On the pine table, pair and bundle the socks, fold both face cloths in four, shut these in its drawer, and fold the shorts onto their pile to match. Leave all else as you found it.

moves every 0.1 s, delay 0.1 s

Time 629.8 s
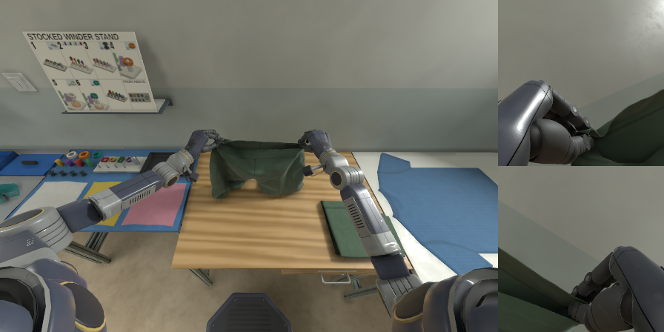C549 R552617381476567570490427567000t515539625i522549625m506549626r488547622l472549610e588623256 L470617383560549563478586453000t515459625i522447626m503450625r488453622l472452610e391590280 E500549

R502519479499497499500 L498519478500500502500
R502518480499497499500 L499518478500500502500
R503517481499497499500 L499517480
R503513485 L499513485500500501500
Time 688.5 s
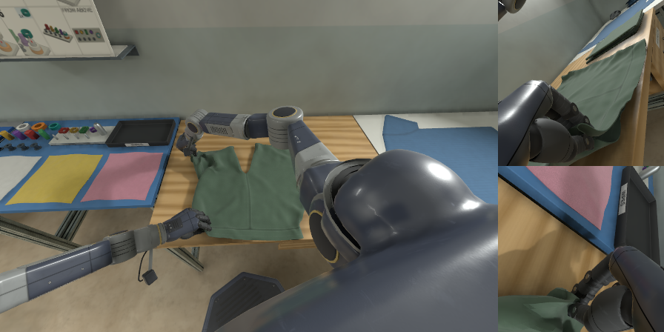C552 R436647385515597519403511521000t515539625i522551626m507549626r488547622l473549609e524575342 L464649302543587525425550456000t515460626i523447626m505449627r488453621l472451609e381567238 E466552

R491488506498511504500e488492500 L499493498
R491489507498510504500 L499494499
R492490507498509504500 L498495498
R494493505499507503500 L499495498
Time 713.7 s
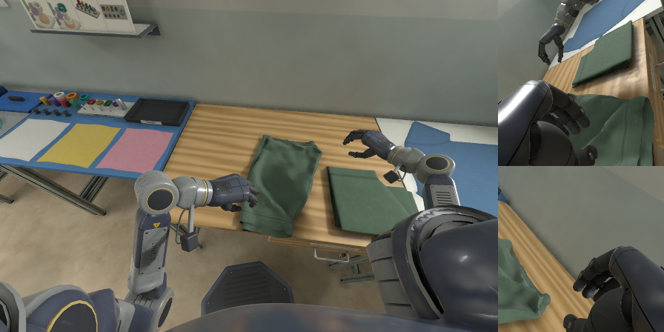C554 R593623360472583549459444572029t515525624i521569625m504569625r487569621l472571609e604608245 L494615300526596512411529466022t515472624i521435625m504435625r487434622l472432609e441631243 E491554

R501497492500502500500 L459510506504489492500
R500498493500502500500 L459512507504489492500
R500498494500502500500 L459514507504490492500
R499498494500502499500 L462514506504491493500
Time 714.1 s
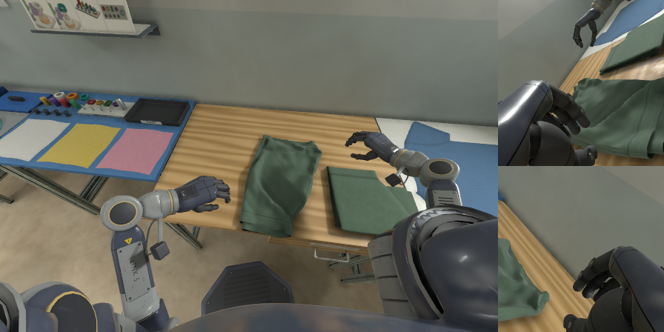C554 R594622357473583550461444573029t515525624i521569625m504569625r487569621l472571609e603609242 L477620304536591523422543453022t515472624i521435625m504435625r487434622l472432609e451631225 E491554

R499498495e495505497 L471512505503493494500
R500499497500501500500e493507501 L481508503501495496500
Re495504501 L490504501
hold
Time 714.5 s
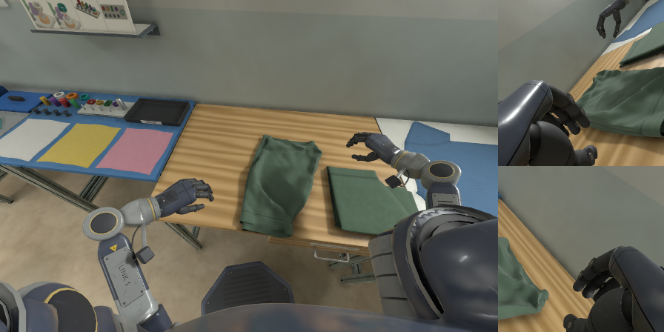C554 R594622356475583550462444574029t515525624i521569625m504569625r487569621l472571609e601611240 L466624306540587530431550448022t515472624i521435625m504435625r487434622l472432609e457630222 E491554

hold
hold
R498498500 L499499499
R496498503 L498499500501499500500 B498500498
R494499506500499500500 L496500501 B496500495
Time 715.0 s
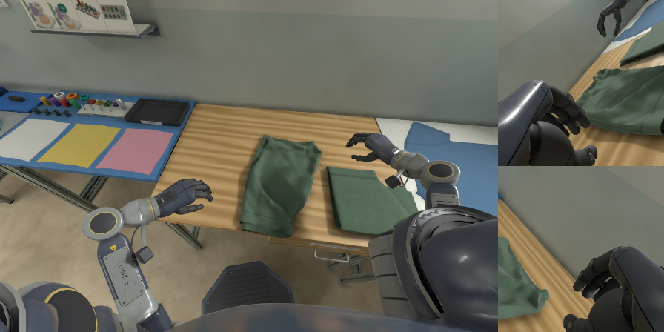C554 R594622356475583550462444574029t515525624i521569625m504569625r487569621l472571609e600611241 L465625306540587530431550448022t515472624i521435625m504435625r487434622l472432609e457630222 E491554

R493499507500498500500 L495500502500499500500 B495500493
R491498510 L494499503500498500500 B494500491
R488499514500498500500 L492499504500498500500 B492501489
R486500516500497500500 L491500505500498500500 B490501487
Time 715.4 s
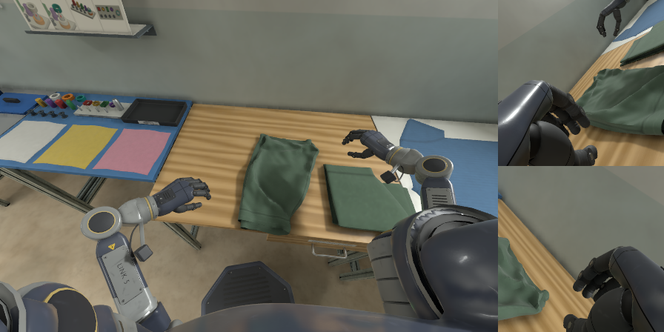C554 R591622360474583549461444573029t515525624i521569625m504569625r487569621l472571609e601611244 L463625308539587531432550447022t515472624i521435625m504435625r487434622l472432609e456630223 E491554

R484499518501497500500 L490500506500497500500 B489501485
R483498520501497500500e506495520 L489499506500496500500 B488500484
R482499522500497500500e507493522 L488500506500496500500 B487500483
R480500523500497500500e504494524 L487500507500497500500 B486501481
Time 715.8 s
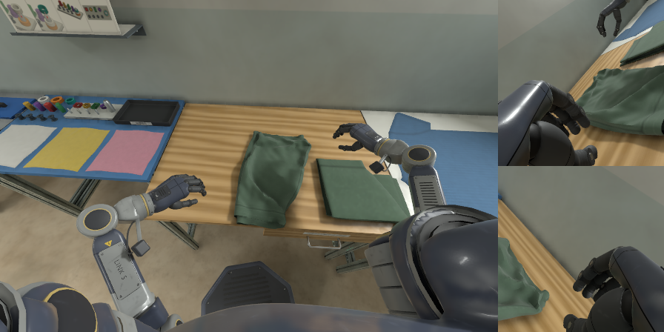C554 R583622370471583548457444571029t515525624i521569625m504569625r487569621l472571609e605608254 L459625311538587533435550443022t515472624i521435625m504435625r487434622l472432609e454631225 E491554

R479499524501497500500e502495526 L486499508500497500500 B485501480
R476498524501496500500 L485500507500496500500 B485501479
R476498524500496500500 L485500507501495500500 B484501479
R476499525500496499500 L485499508501496500500 B484501479
